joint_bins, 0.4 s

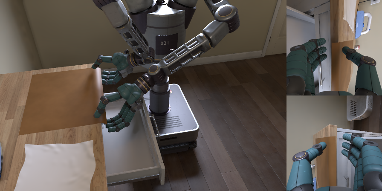R joints 19 68 5 129 -85 84 14, 262 -453 902, -39 -80 -46, 1 50 -87, 64, tips 0 -47 232, 37 45 235, 0 45 235, -37 45 234. L joints 9 96 43 86 1 -11 78, 697 -459 902, 29 -83 -48, 0 -50 87, 65, tips 0 48 232, 37 -45 235, 0 -45 235, -37 -45 235. Torso joints 228. Camera 1678 -431 1831, -76 13 -63, 19 98 -2

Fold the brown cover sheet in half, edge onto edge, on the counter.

128 123 128 131 129 128 127 72 128 130 128 128 127 128 128 127 128 128 127 128 126 125 128 130 131 127 129 75 128 127 128 128 129 128 128 129 128 128 129 128 128
